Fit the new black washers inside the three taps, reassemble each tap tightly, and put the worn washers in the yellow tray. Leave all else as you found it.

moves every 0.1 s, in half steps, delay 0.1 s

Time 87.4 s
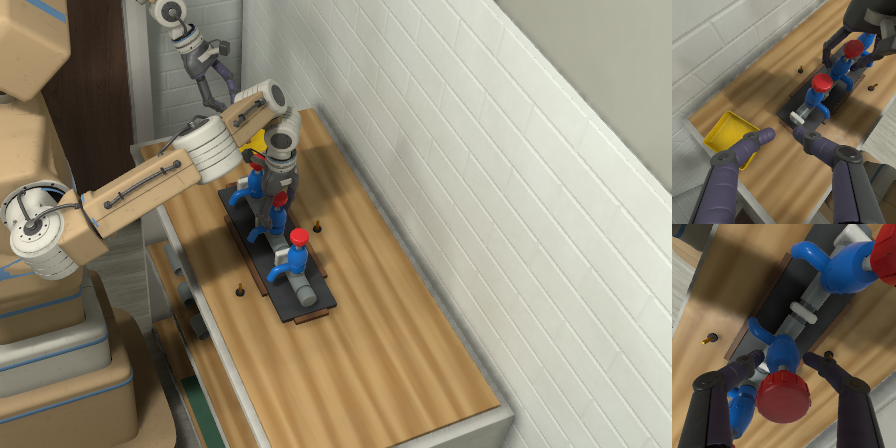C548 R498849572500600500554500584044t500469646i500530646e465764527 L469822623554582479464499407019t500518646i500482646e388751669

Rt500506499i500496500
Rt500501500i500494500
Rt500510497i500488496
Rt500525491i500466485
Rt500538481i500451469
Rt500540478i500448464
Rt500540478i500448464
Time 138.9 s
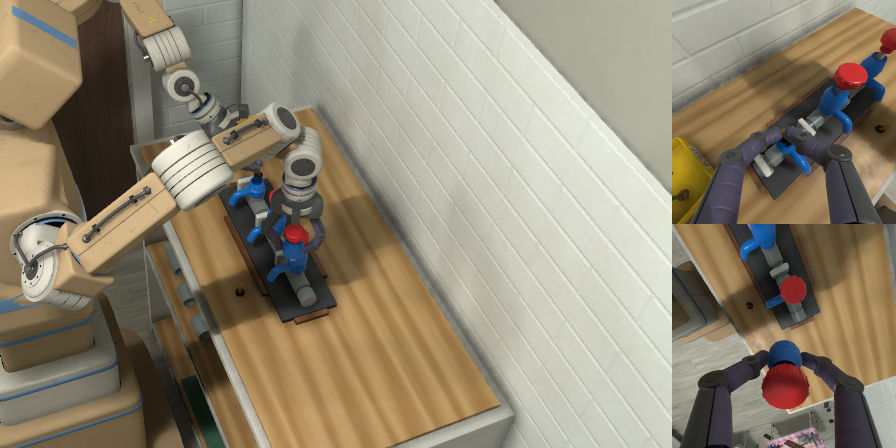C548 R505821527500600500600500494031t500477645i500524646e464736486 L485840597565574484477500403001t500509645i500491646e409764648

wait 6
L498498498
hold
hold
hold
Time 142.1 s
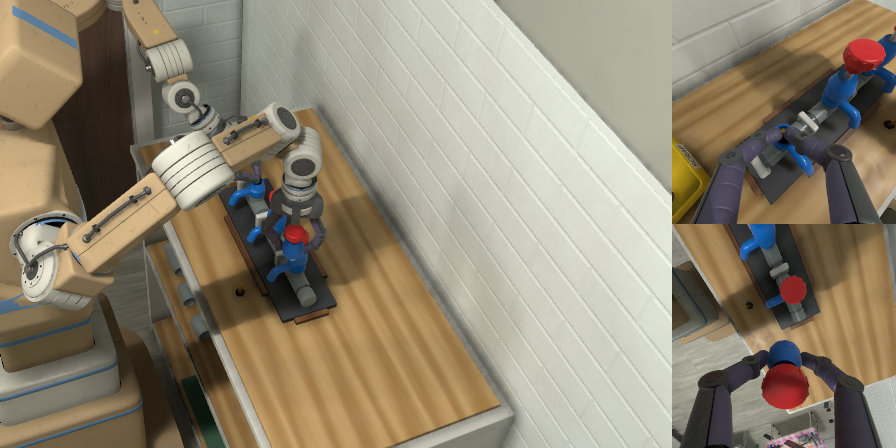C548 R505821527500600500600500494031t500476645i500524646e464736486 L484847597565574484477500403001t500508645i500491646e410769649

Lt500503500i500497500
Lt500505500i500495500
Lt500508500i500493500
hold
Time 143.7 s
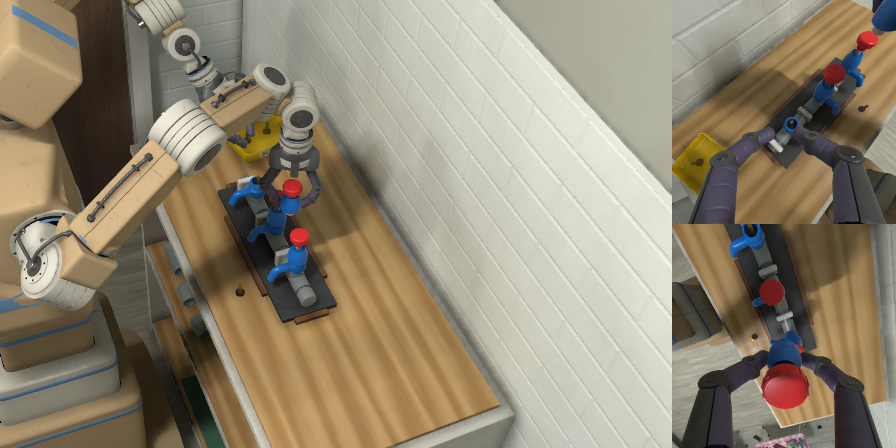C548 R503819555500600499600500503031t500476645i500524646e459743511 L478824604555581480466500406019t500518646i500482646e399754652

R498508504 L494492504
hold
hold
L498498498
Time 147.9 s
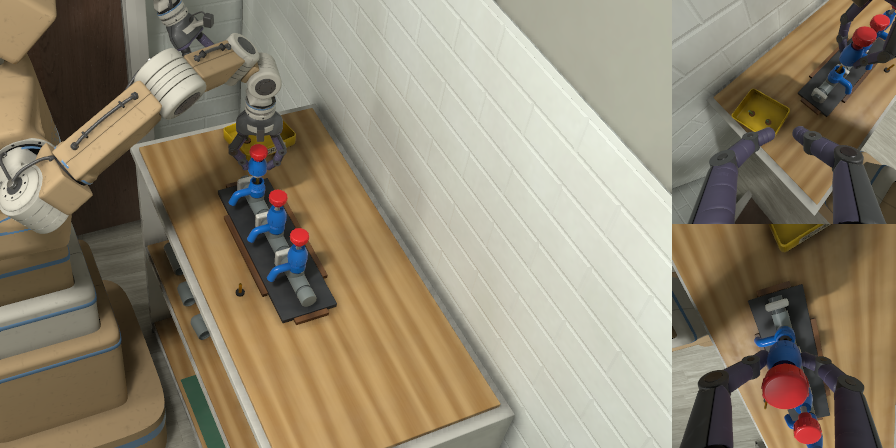C548 R486838596500600500599500511031t500476645i500524646e448751551 L459822645554582479465500406019t500518646i500482646e379754693

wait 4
R500500500
R500504502
R498508500
R498508498
R498508496
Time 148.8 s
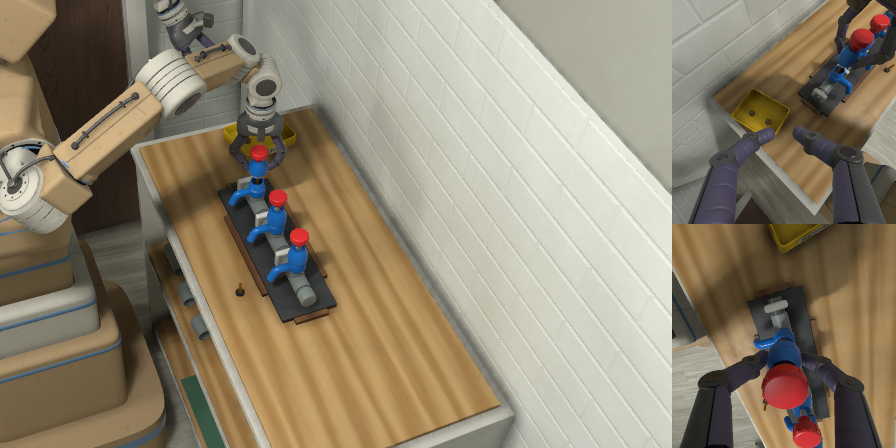C548 R486839596500600500599500511031t500476645i500524646e448752551 L459822645554582479465500406019t500518646i500482646e379754693

R498508496
R498510498
R498510498
R498510498
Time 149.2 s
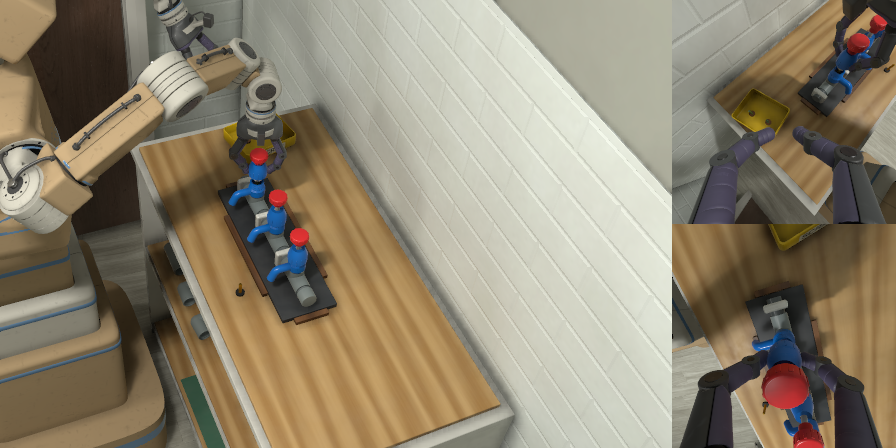C548 R486842596500600500599500511031t500476645i500524646e449753551 L459822645554582479465500406019t500518646i500482646e379754693

R498508496
R498508496
R498508498
R498510498
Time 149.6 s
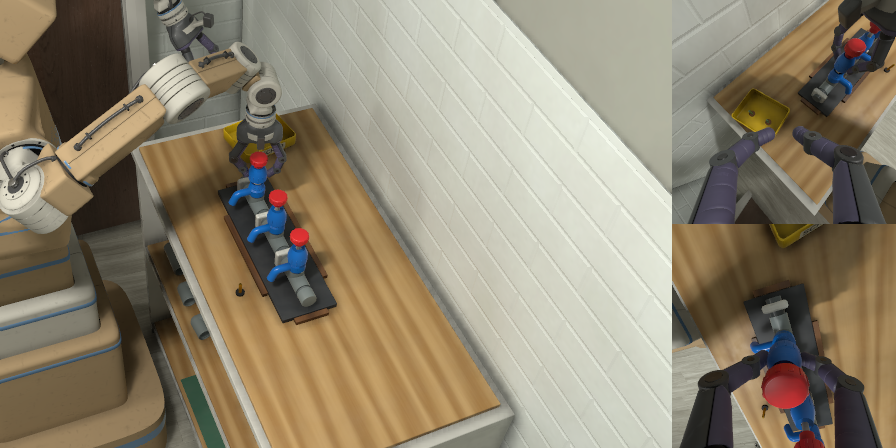C548 R486844596500600500599500511031t500476645i500524646e450754551 L459822645554582479465500406019t500518646i500482646e379754693

R498510498
R496510498
R498508498
R498508498
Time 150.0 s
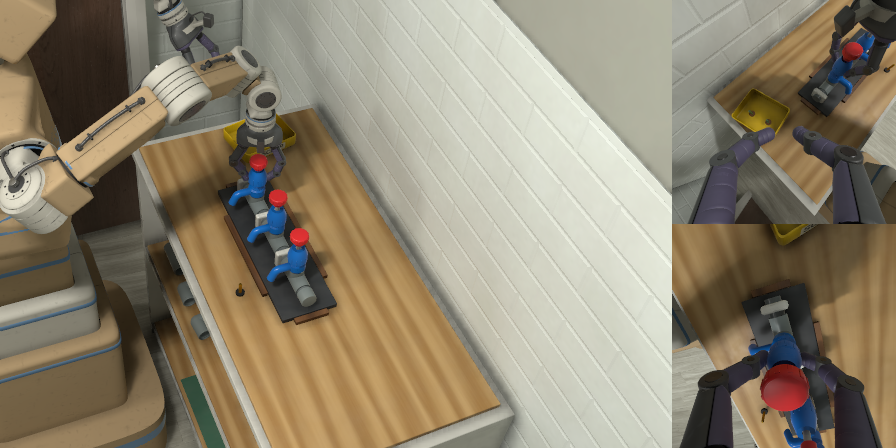C548 R486847596500600500599500511031t500476645i500524646e450756552 L459822645554582479465500406019t500518646i500482646e379754693

R498510496
R498498498
hold
hold
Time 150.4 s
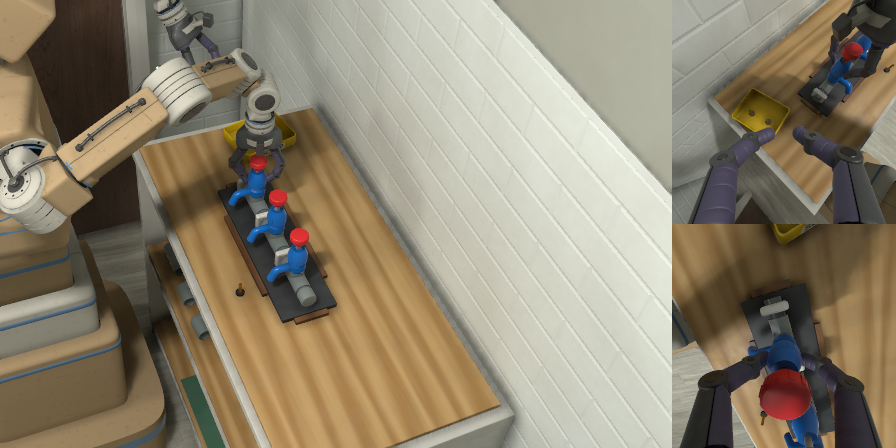C548 R486848597500600501599500511031t500477645i500524646e451756552 L459822645554582479465500406019t500518646i500482646e379754693

hold
R498498496
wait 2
R498498496500520500500
R498498498500550498500
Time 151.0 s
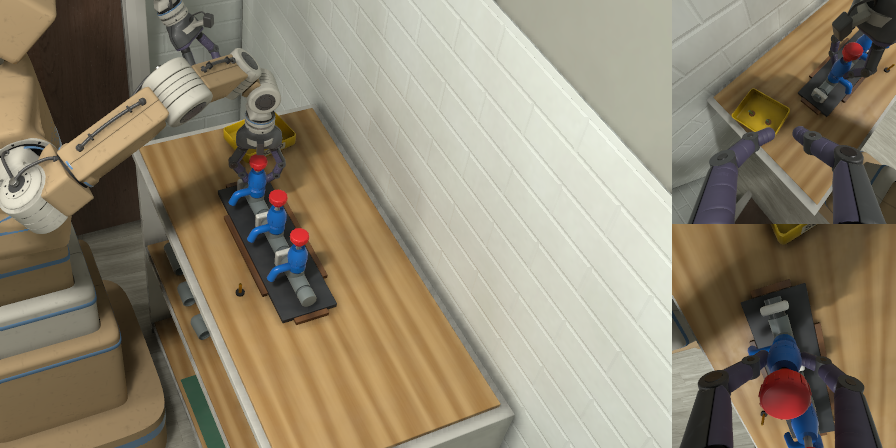C548 R486848597500600500600500510031t500477645i500524646e451756552 L459822645554582479465500406019t500518646i500482646e379754693

R498500498500580498500
R498500498500600500500
R498498498500610500500e514536506
R498500498500616500500
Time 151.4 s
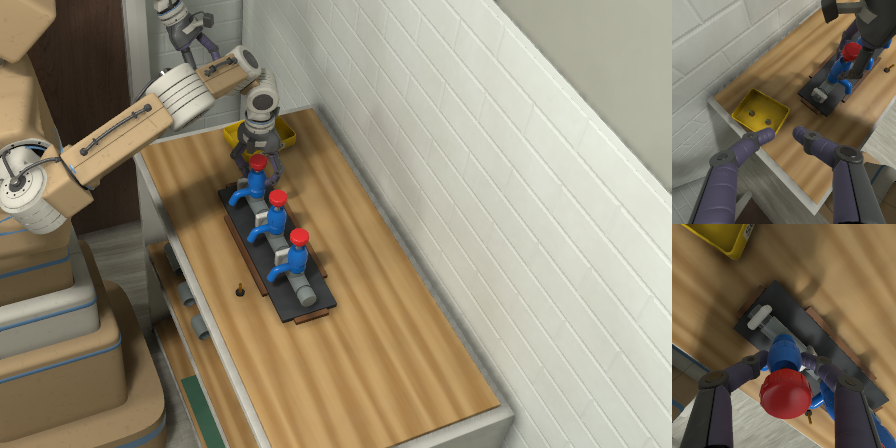C548 R486848597500600500587500451031t500477645i500524646e452758552 L459822645554582479465500406019t500518646i500482646e379754693

R498500498500614500500
R498498498500614500500
R498498498500612500500
R498498498500616500500
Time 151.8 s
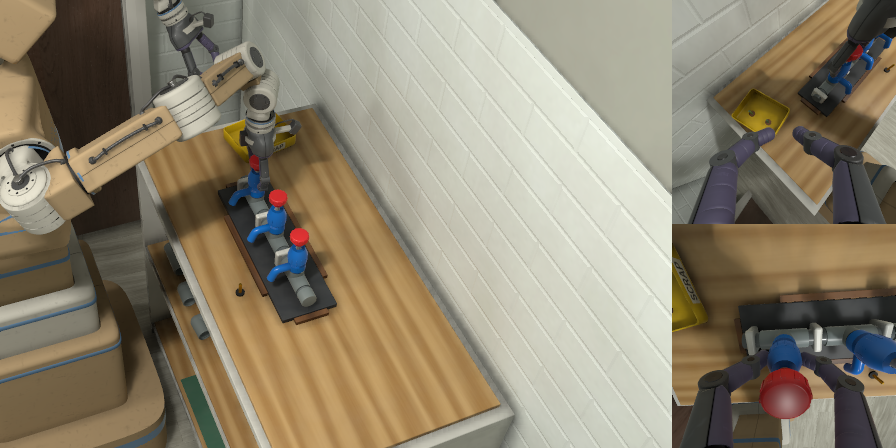C548 R486848597500600500532500405031t500477645i500524646e455764552 L459822645554582479465500406019t500518646i500482646e379754693

R498498498500614500500e496512512
R498498498500614500500e494502510
R498498498500614500500e494502510
R498498500500614498500
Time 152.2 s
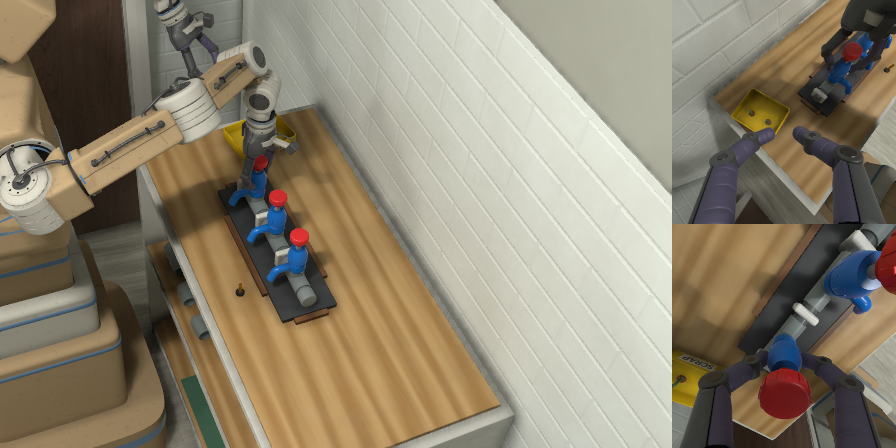C548 R486848596500600500441500419031t500477645i500524646e455767552 L459822645554582479465500406019t500518646i500482646e379754693

R498498500500614498500e496504508
R498498498500614500500e496500506
R498498498500614500500e496500506
R498498500500614500500
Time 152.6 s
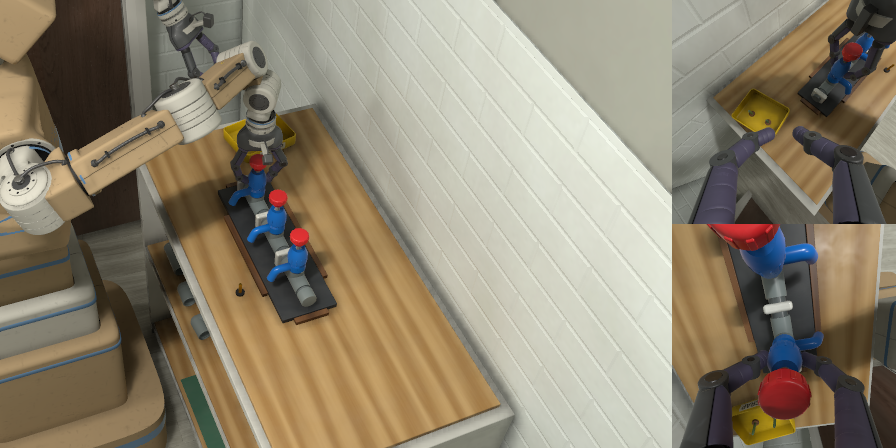C548 R486848596500600500401499489031t500477645i500524646e455767552 L459822645554582479465500406019t500518646i500482646e379754693

R498498500500614500500e498506506
R498498498500612498500e498502504
R500498498500614498500e498498502
R500498498500616500500
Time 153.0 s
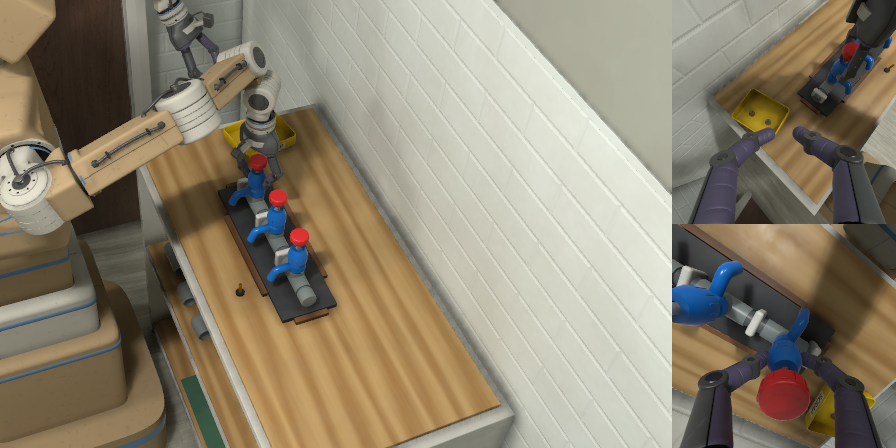C548 R486848596500600499425500566031t500477645i500524646e455767552 L459822645554582479465500406019t500518646i500482646e379754693

R500498498502614500500e500504502
R500498498502616498500e500500500
R500498498500616498500e498498502
R500498498500616500500e498506506
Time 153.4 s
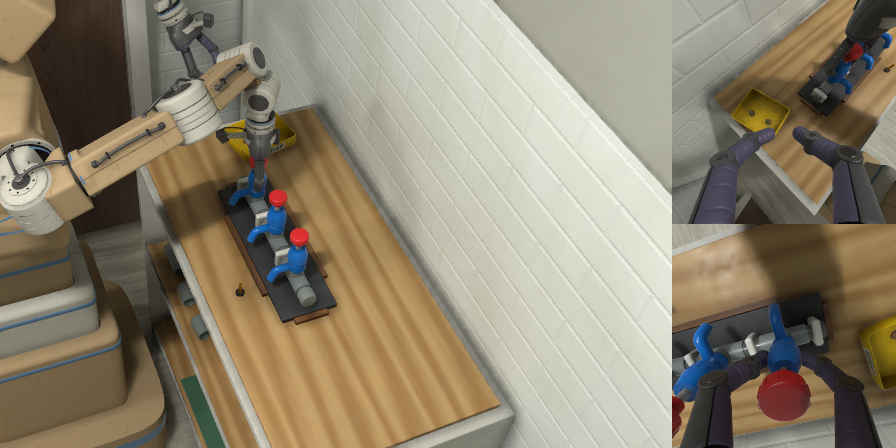C548 R486848596500600500499500600031t500477645i500524646e455767552 L459822645554582479465500406019t500518646i500482646e379754693

R500498498500616500500e498502504
R500498498500614498500e498502504
R500498498500614498500
R500498498500616498500e500512506
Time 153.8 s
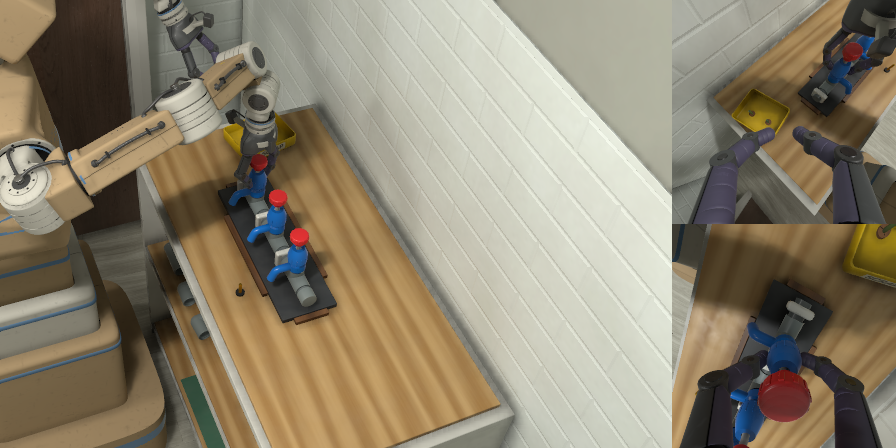C548 R486848596500600500566500575031t500476645i500524646e455766552 L459822645554582479465500406019t500518646i500482646e379754693

R500498498500610500500
R498498498500600500500
R498498496500574498500
R498498496500534498500
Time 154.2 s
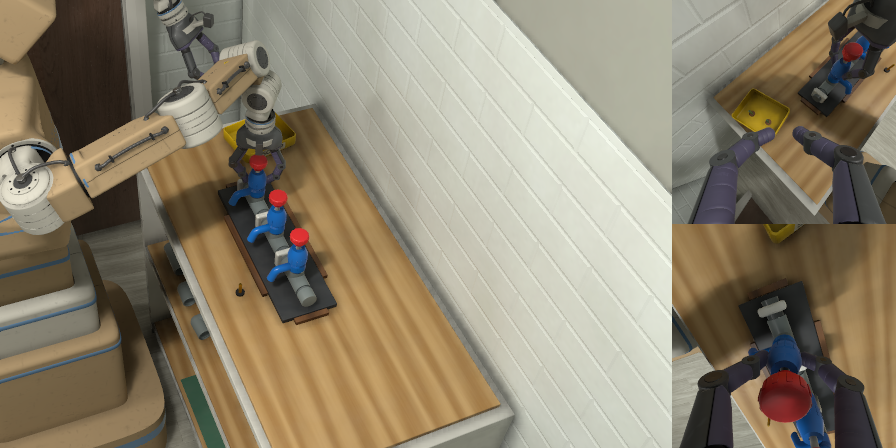C548 R486848597500600500600500497031t500477645i500524646e456769553 L459822645554582479465500406019t500518646i500482646e379754693

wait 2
Rt500527488i500459478
Rt500508497i500486496
R498498496502498500500t500499500i500501500
R498498496502494500500t500497500i500503500
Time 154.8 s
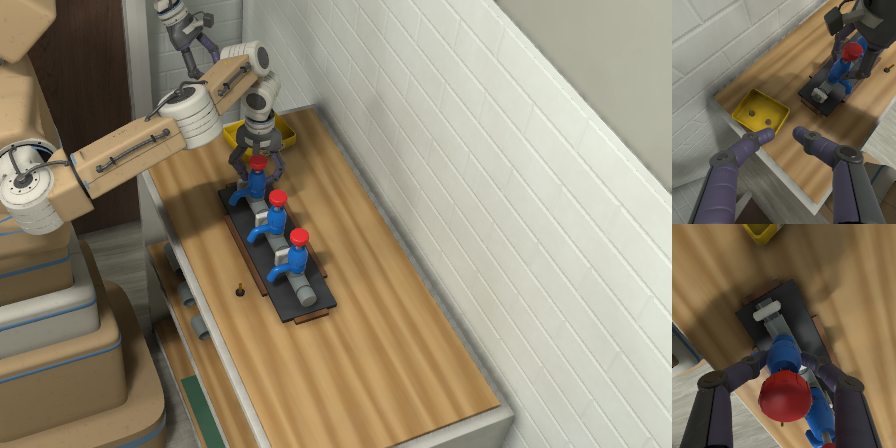C548 R486848597500600500599500489032t500476645i500524646e456770553 L459822645554582479465500406019t500518646i500482646e379754693

R498498496500480500500t500497500i500504500
R498498498500460500500
R498498498500426500500
R496498496500398500500e494482500
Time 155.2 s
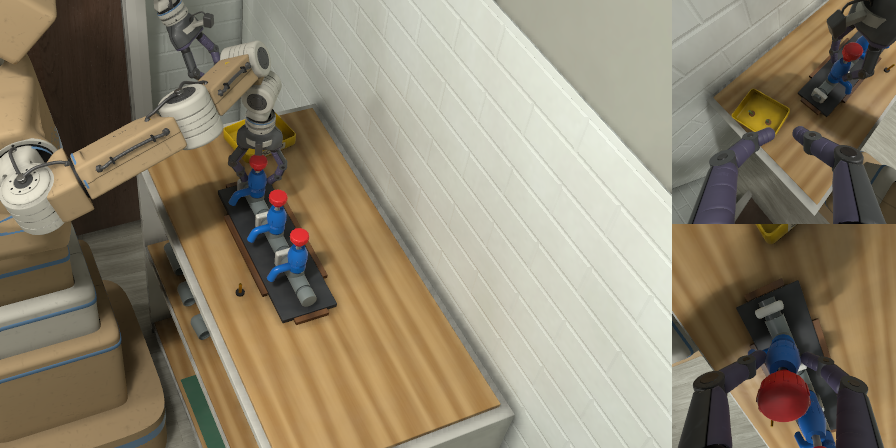C548 R486848597500600500600500500039t500472645i500527646e456770553 L459822645554582479465500406019t500518646i500482646e379754693

R496498496500384500500
R498498494500380500500
R498498496500382500500
R498496496500380502500
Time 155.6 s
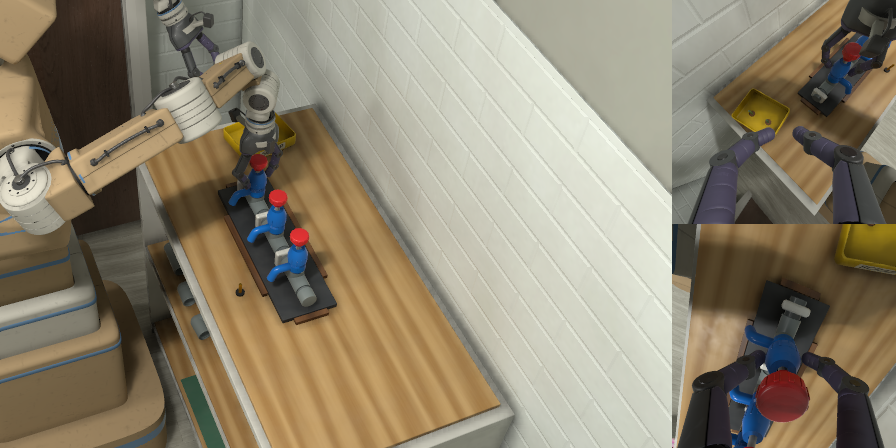C548 R486848597500600500566500575041t500471645i500528646e455765552 L459822645554582479465500406019t500518646i500482646e379754693

R496496498500378502500t500499500i500501500e494494506
R496498498502380500500e498502506
R498498498502380500500e500506504
R498498496500380500500t500499501e498506506
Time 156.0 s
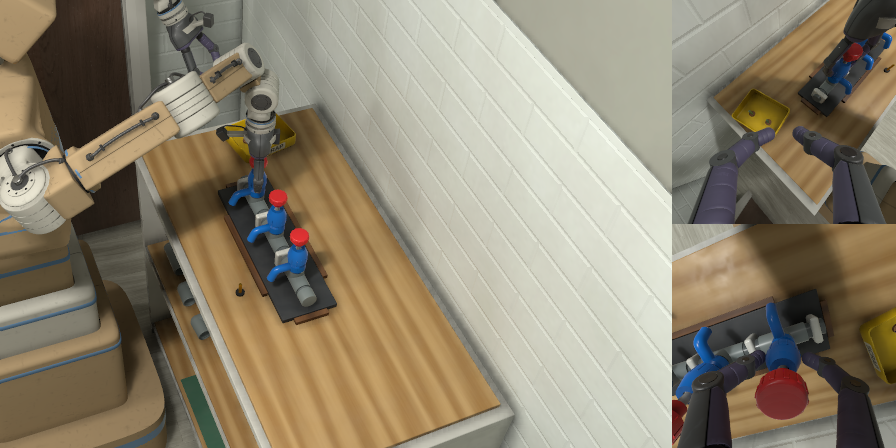C548 R486848597500600500494500600041t500471645i500529646e454763552 L459822645554582479465500406019t500518646i500482646e379753693

R498496496500380500500e498508508
R496498498500380500500i500501501e498508508
R498498498500378500500e498508508
R498498496500378500500e498506506
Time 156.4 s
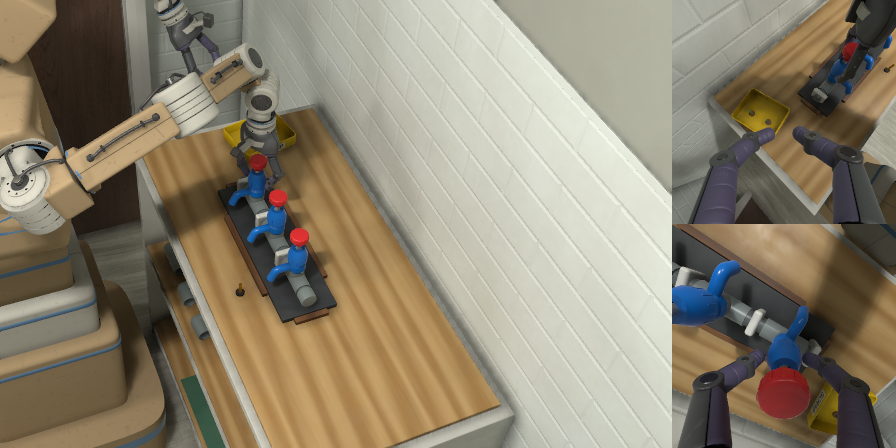C548 R486848597499600500414500551043t500470646i500529646e454763552 L459822645554582479465500406019t500518646i500482646e379754693

R498498496500378500500
R496498496500378500500e498504506
R496496498500382500500e500508506
R498498498500380500500e500508504
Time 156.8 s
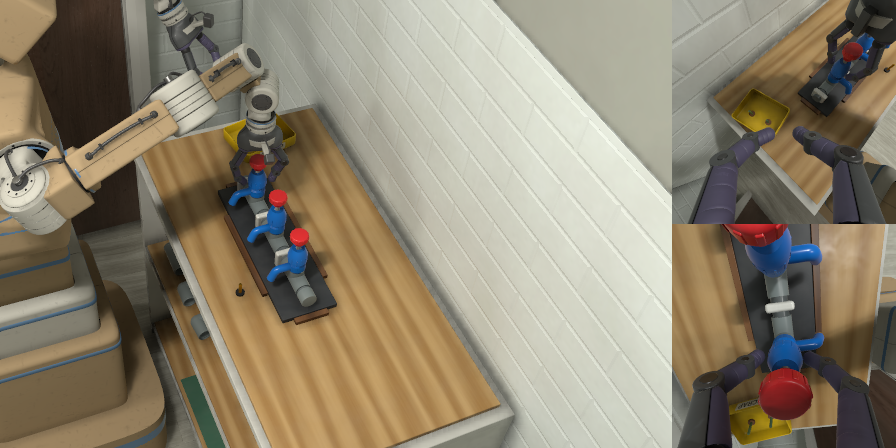C548 R486848597500600499407500464044t500470646i500530647e454763552 L459822645554582479465500406019t500518646i500482646e379754693

R498498498500380500500e498504504
R498496496500380500500e500504502
R498496496500378500500
R498498496500382500500e498502504
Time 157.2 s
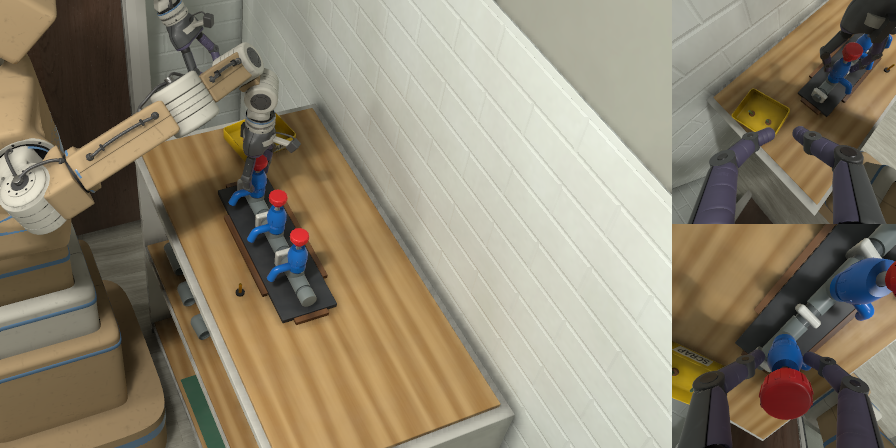C548 R486848597500600499469499405044t500470646i500530647e454763552 L459822645554582479465500406019t500518646i500482646e379754693

R496498496500380500500e500508506
R498498498502378502500e502508502
R498498496500378502500
R498498496500382500500
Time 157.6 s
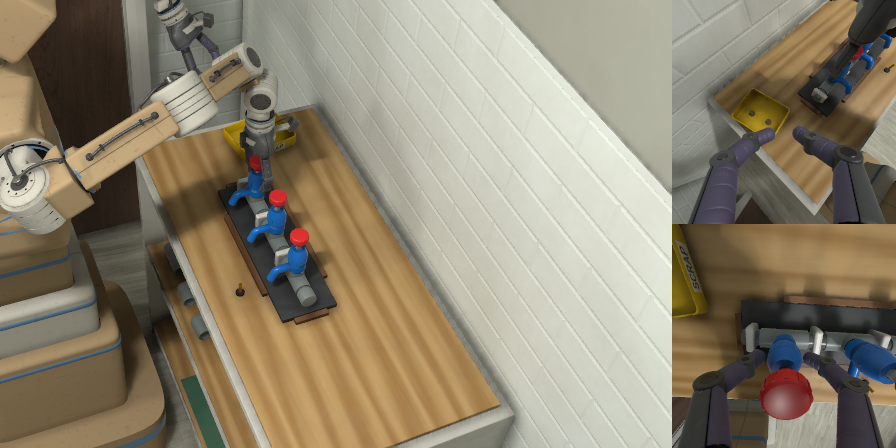C548 R486848597500600500553500415044t500470646i500530647e454762552 L459822645554582479465500406019t500518646i500482646e379754693

R496496498500388500500
R496496496502400500500
R498496498502438500500
R500498496500478500500
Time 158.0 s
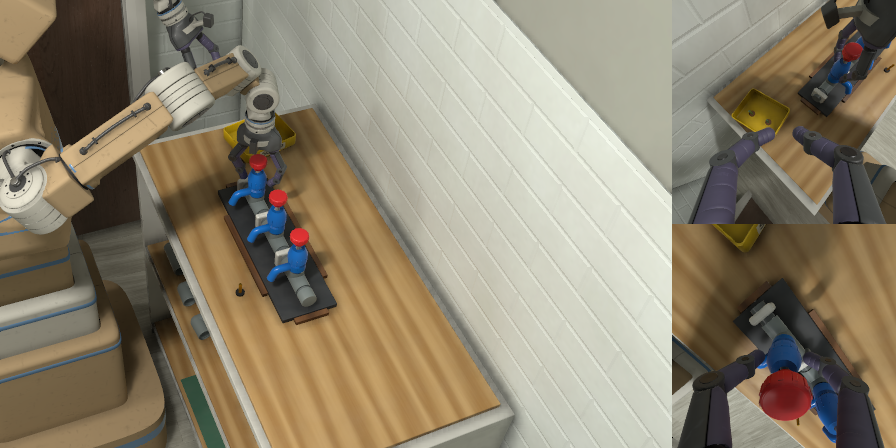C548 R486848597500600500598500481044t500470646i500530647e452758552 L459822645554582479465500406019t500518646i500482646e379754693

R498498498500496500500
R498498498
Rt500505500i500494500
hold
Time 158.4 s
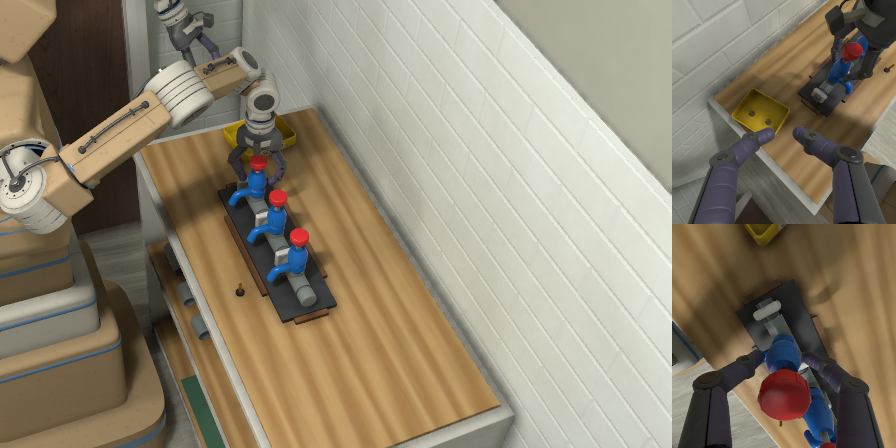C548 R486848597500600500600500491044t500470646i500530647e451758552 L459822645554582479465500406019t500518646i500482646e379754693

R498498498500502500500t500505500i500494500
Rt500505499i500493498
R500498496500502500500t500516495i500478492
Rt500525489i500465483
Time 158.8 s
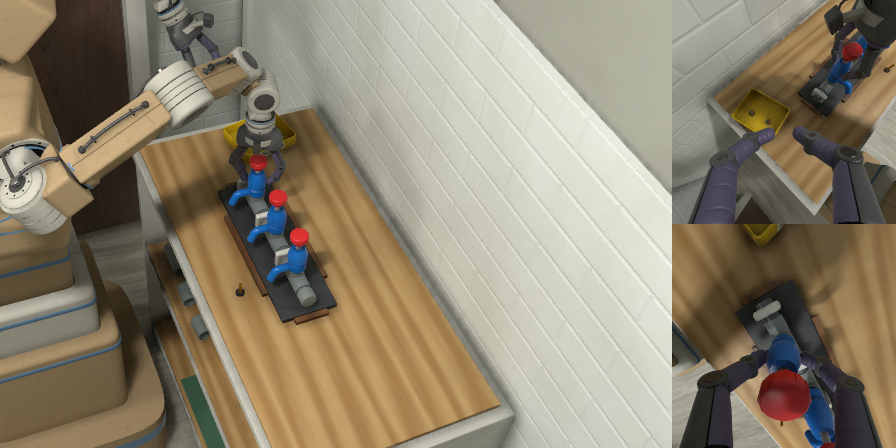C548 R486848597500600500599500490035t500474646i500525647e451758552 L459822645554582479465500406019t500518646i500482646e379754693

R498496498500508500500
R498496498500532500500t500525490i500468485
R500496498500562498500t500523491i500468486
R500496498500590498500t500524491i500467486
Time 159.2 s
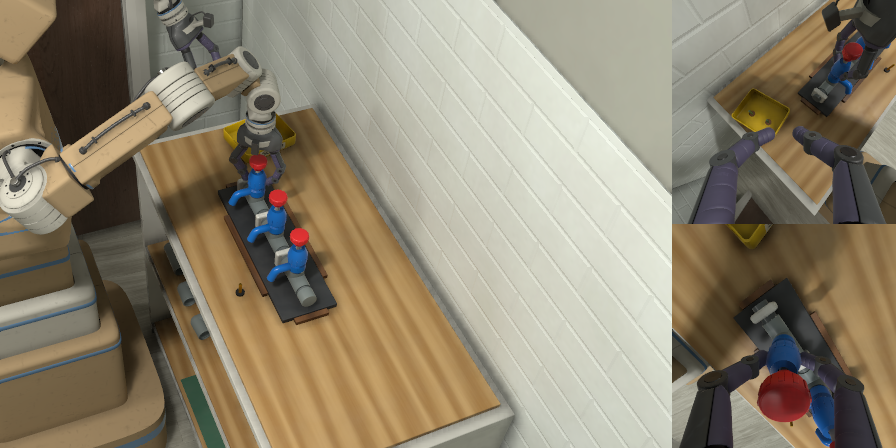C548 R486848597500600500597500474032t500475646i500524646e452758552 L459822645554582479465500406019t500518646i500482646e379754693

R498496498502610500500
R500496498502618500500
R500496498500616500500t500522492i500468486
R498496498498618500500i500469487
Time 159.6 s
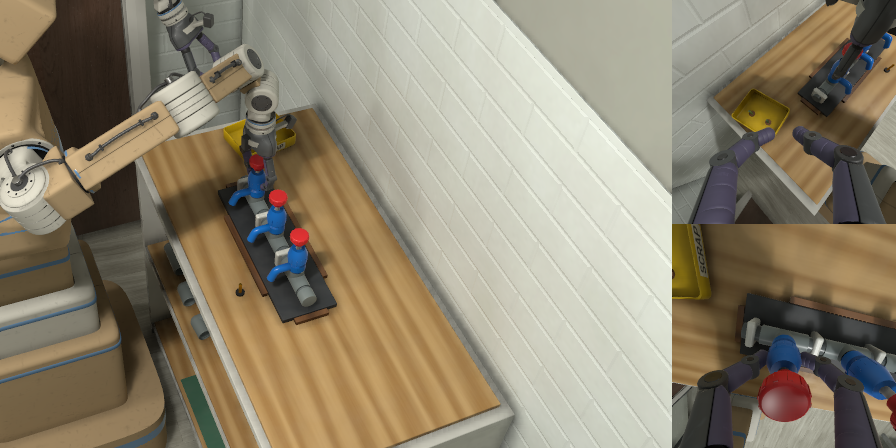C548 R486848597500600500549500413032t500476646i500524646e454762551 L459822645554582479465500406019t500518646i500482646e379754693

R498496498500620498500t500521492i500470487
R498496498500618498500t500520493i500471488
R498498498500618500500t500519493e498512510
R498496498500620500500i500472489e496504508
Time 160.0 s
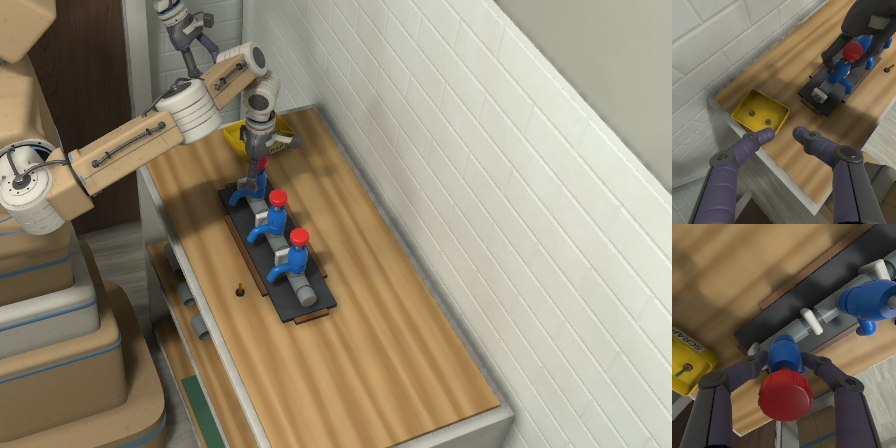C548 R486848596500600500477500403032t500476646i500524646e455767552 L459822645554582479465500406019t500518646i500482646e379754693

R498496498500618500500t500518494e496504508
R498498498500618500500e496504508
R498498498500618498500e498506506
R498496498500616498500e498506506
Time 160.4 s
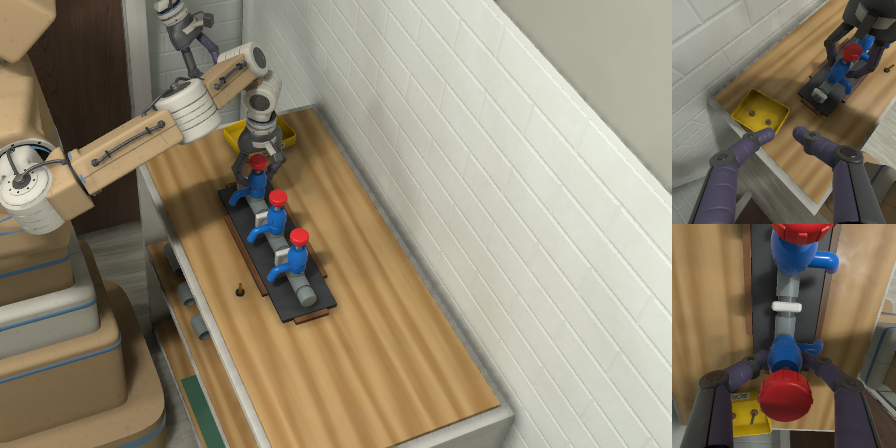C548 R486849596499600500410499456032t500476646i500525646e455767553 L459822645554582479465500406019t500518646i500482646e379753693

R498498498500620500500t500517494i500473490e498506506
R498498498500620500500t500516494i500474490e498502504
R498498500500618498500t500516495e498502504
R498498500500618498500i500475491e498502504
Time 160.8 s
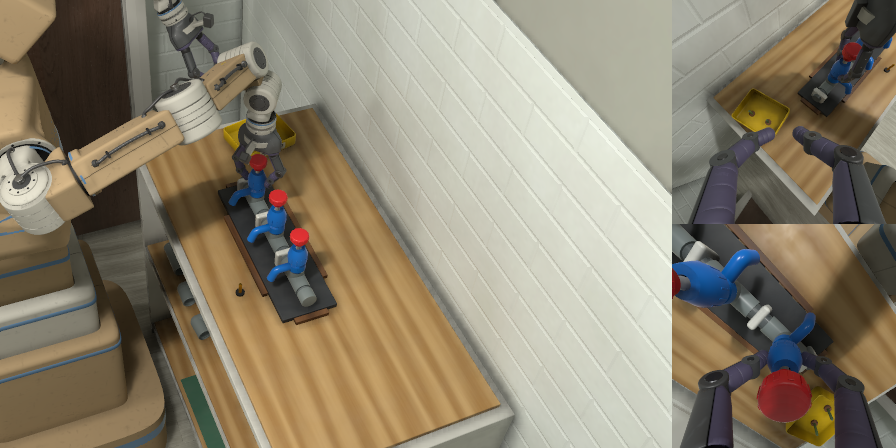C548 R486849596499600500413500549032t500476646i500525646e455767552 L459822645554582479465500406019t500518646i500482646e379754693

R500498500500618500500e498502504
R500498498500618500500
R500498498500618498500t500515495i500477492e500508504
R500498498500618498500e500500500
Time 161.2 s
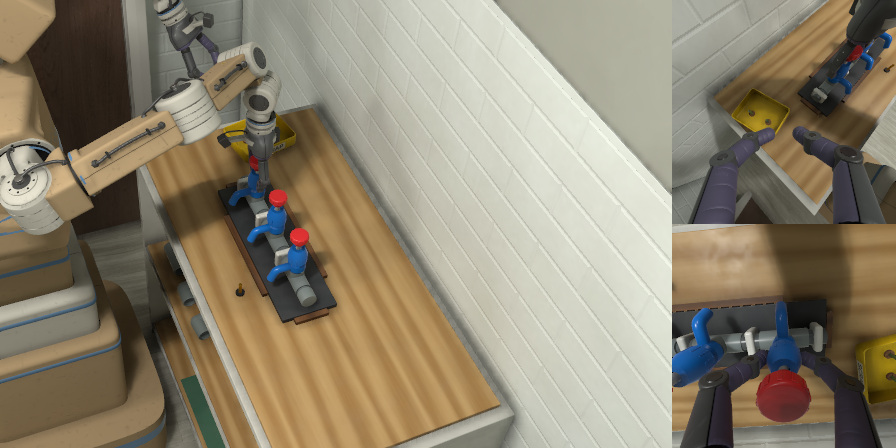C548 R486849596499600500470500595032t500476646i500524646e455767553 L459822645554582479465500406019t500518646i500482646e379754693

R500498498500618498500t500515495i500478492e498498502
R500498498502620500500e498502504
R500498498502620500500e500508504
R500498498500620500500t500517494i500477492e500508504
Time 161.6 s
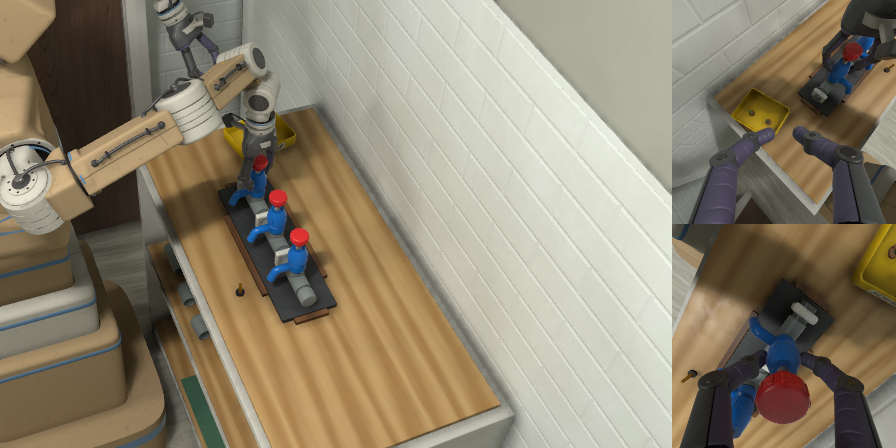C548 R486849597500600500563500578033t500475646i500524646e455767552 L459822645554582479465500406019t500518646i500482646e379754693

R500498498500616498500t500518494i500476491
R500498498500612498500i500475491
R498498496500598500500i500476491
R498498496500560500500
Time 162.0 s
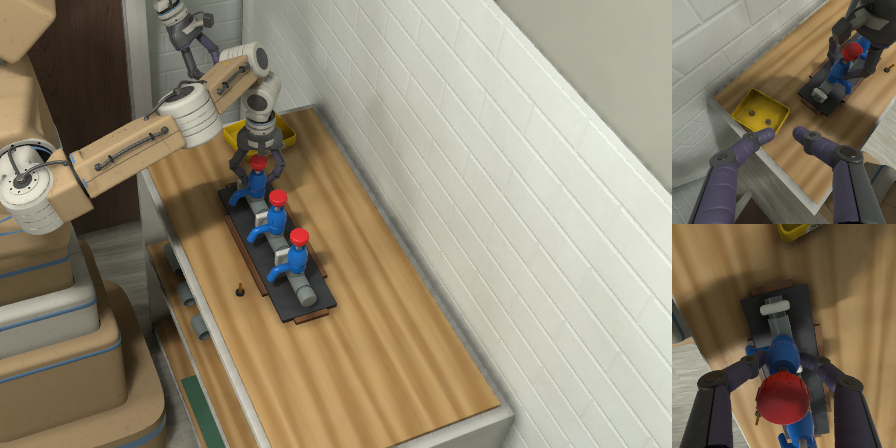C548 R486849597500600500600500507032t500474646i500523646e456769553 L459822645554582479465500406019t500518646i500482646e379754693

hold
R498498498500504498500
Rt500518494i500477492
hold
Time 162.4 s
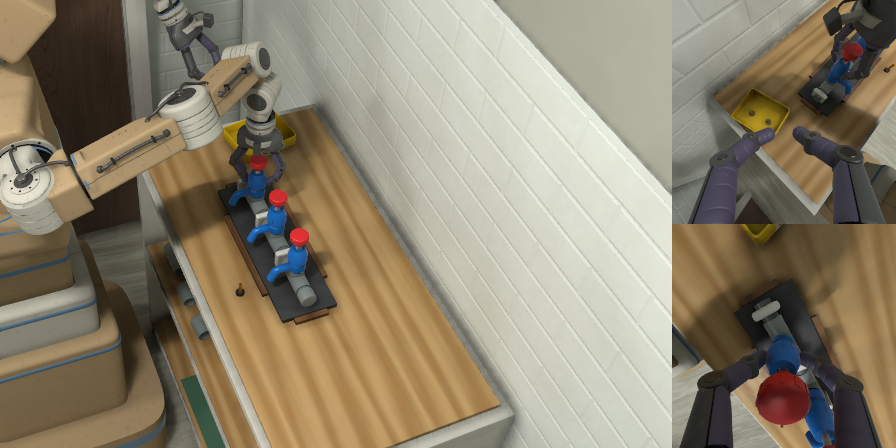C548 R486849597500600500599500489032t500474646i500523646e456771553 L459822645554582479465500406019t500518646i500482646e379754693

R498498496500500500500
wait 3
Rt500515495i500481493
R498498498502496500500t500506498i500492498
Rt500499500i500501500
R498498496500490500500t500497500i500503500e496490502
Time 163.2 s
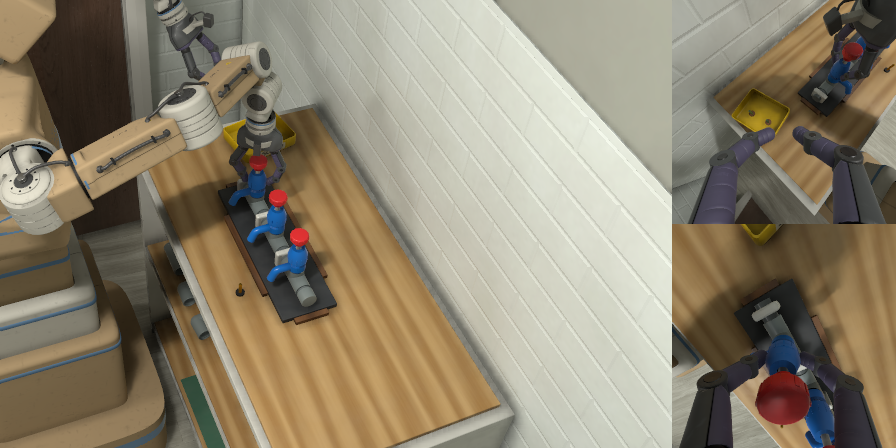C548 R486849597500600500599500490034t500473646i500523646e456771553 L459822645554582479465500406019t500518646i500482646e379754693

R498498496500466500500t500496500i500505500e496486500
R496498496500436500500
R496498498500410500500
R496496498500392500500i500502500
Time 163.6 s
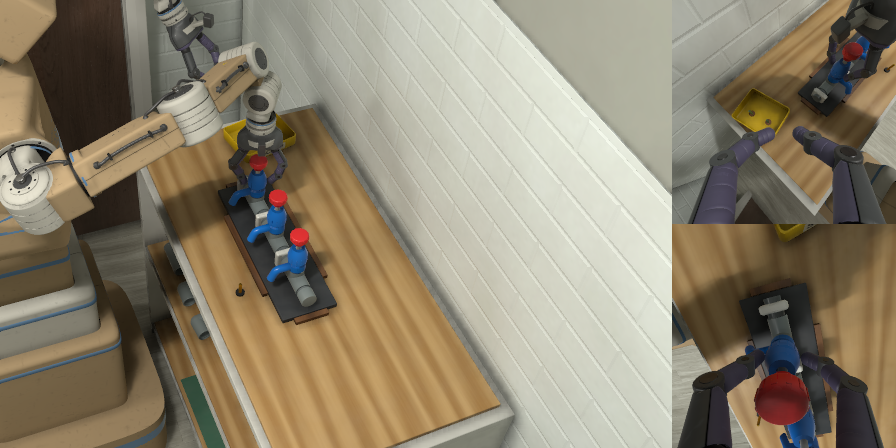C548 R486849597500600500598500522042t500469646i500528646e456768552 L459822645554582479465500406019t500518646i500482646e379754693

R496498496502384500500
R498498496502384500500
R498498496500384500500i500501500
R498496496500382500500e494498508
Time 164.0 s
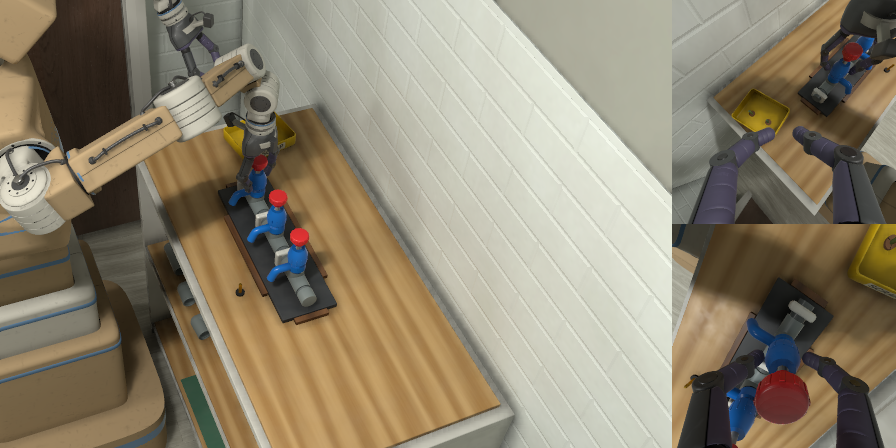C548 R486849597500600500548500588044t500469646i500529646e455764551 L459822645554582479465500406019t500518646i500482646e379754693

R498498496500384500500
R498498498500382500500e498506506
R496496498500384500500e498510510
R496498496500382500500
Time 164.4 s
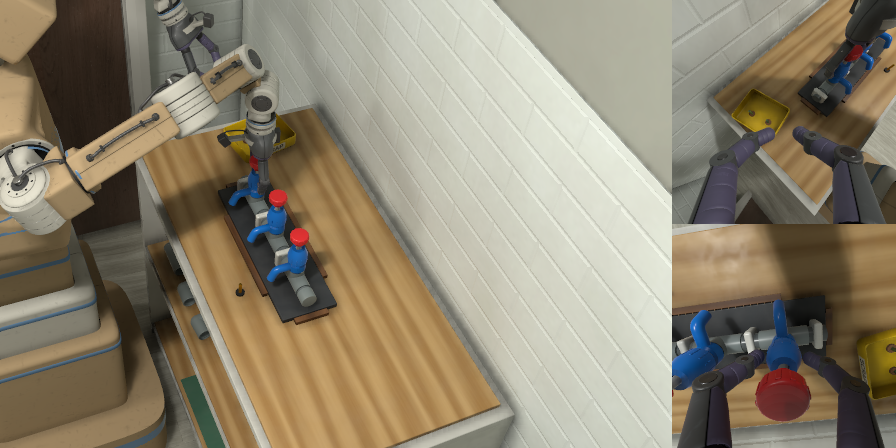C548 R486849597500600500464500593044t500469646i500530646e454763552 L459822645554582479465500406019t500518646i500482646e379754693

R498498496500382500500e498504506
R498498496500382500500e500512508
R498498498500384500500
R498498498500382500500e496506510
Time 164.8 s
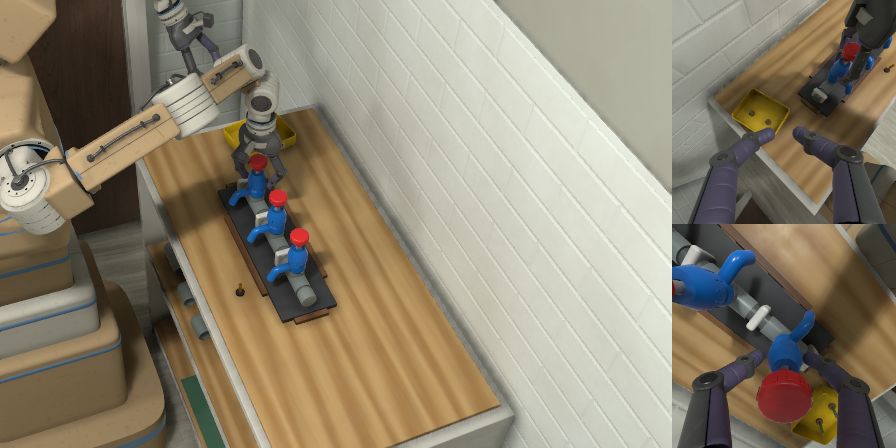C548 R486849596500600500410500544044t500469646i500530646e454763552 L459822645554582479465500406019t500518646i500482646e379754693

R496496498500380500500e498508508
R496498496500380500500e500508506
R498498496500384500500
R498498496500384500500e498506506
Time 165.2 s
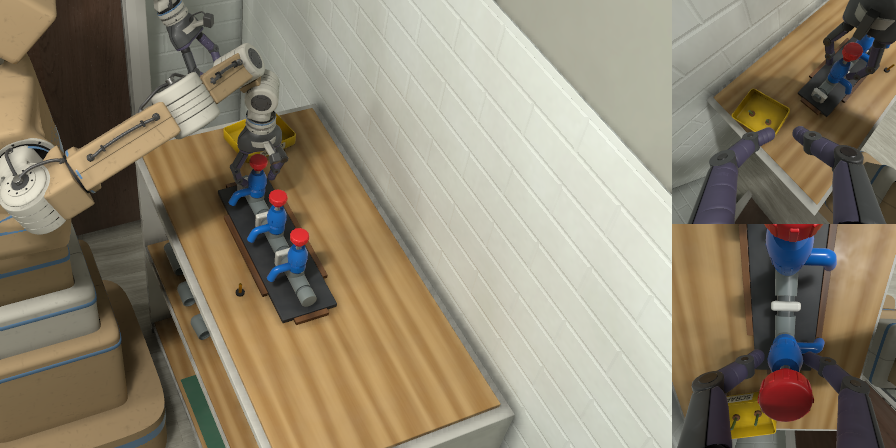C548 R486849597500600500409500460044t500469646i500530646e454763552 L459822645554582479465500406019t500518646i500482646e379754693

R498496496500382500500
R498498496500380500500e500508504
R498498498500384500500e500506504
R496500498500382502500e500508504
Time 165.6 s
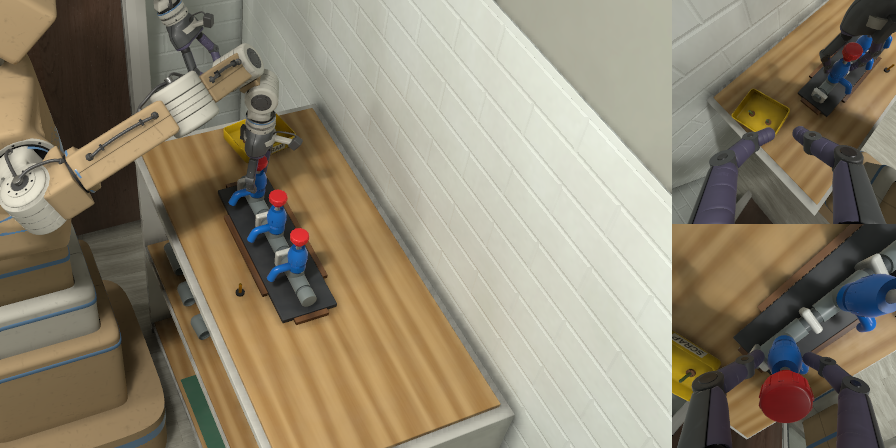C548 R486849597500600499481499402044t500469646i500530646e454763552 L459822645554582479465500406019t500518646i500482646e379754693

R498496496500382500500e500506504
R498498496500384500500e500504502
R498498498502382500500
R496498498500382500500
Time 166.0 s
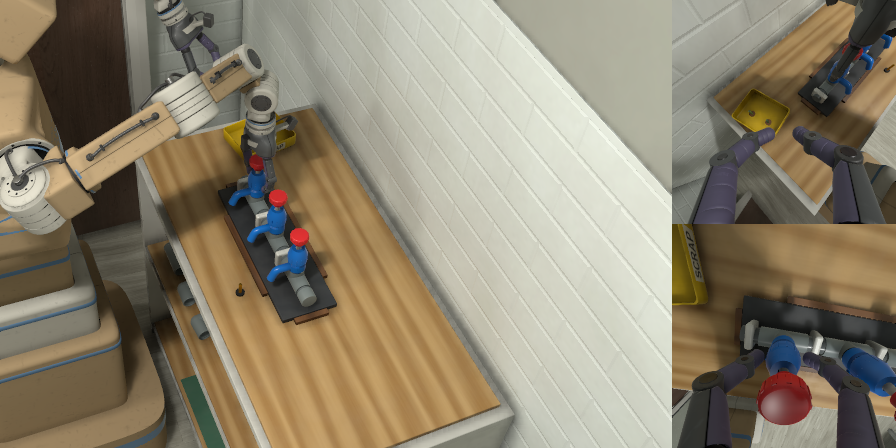C548 R486849597500600500563500422044t500469646i500530646e454763552 L459822645554582479465500406019t500518646i500482646e379754693

R498496496500392500500e494492504
R498496496500404500500
R498498496500440502500
hold
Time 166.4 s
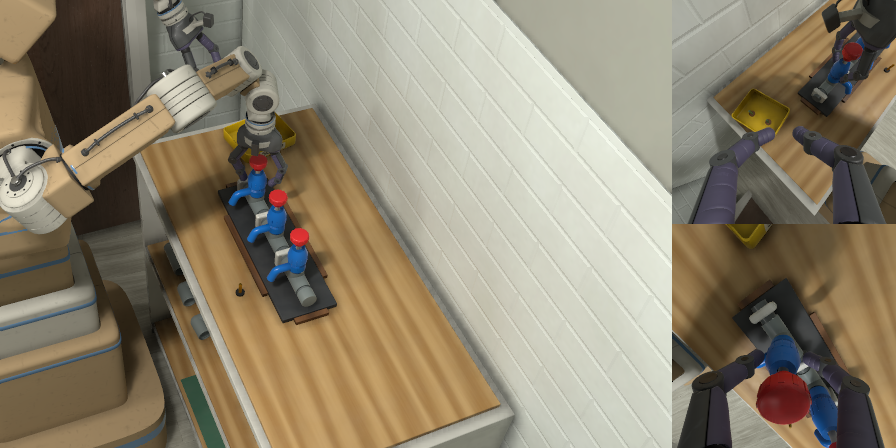C548 R486849596500600500599499486044t500469646i500530646e452760552 L459822645554582479465500406019t500518646i500482646e379754693

R498498498502496500500
hold
hold
R500496498500502500500t500506500i500495500
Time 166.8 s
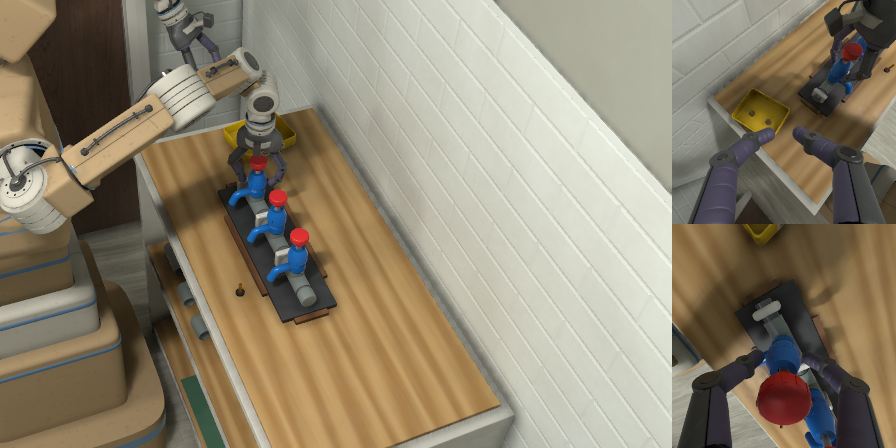C548 R486849597500600500600500490044t500469646i500530646e452759552 L459822645554582479465500406019t500518646i500482646e379754693

Rt500510500
R498498496500502500500t500505500
R498498496t500499499i500495500
R500498496500502500500t500503499i500499500
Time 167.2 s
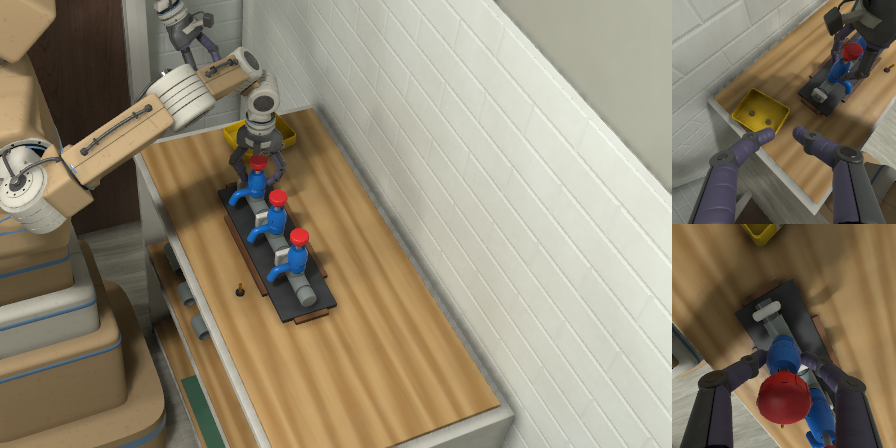C548 R486849597500600500599500489036t500473647i500526647e452759552 L459822645554582479465500406019t500518646i500482646e379754693

R500498496500508500500t500519494i500478492
R498498498500532498500t500534485i500460479
R498498498500560498500t500542477i500449466
R500498498500586500500t500540478
